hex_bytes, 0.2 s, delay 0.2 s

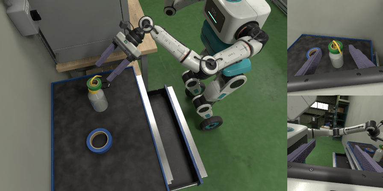R 173 608 987, 17 7 -98, -98 -1 -18, 128. L -194 671 556, -71 49 -50, -57 0 82, 91. Camera 1186, -3 84 54, 100 4 0

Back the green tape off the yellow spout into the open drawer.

8008008008008008000007EE80290B8077E180449D
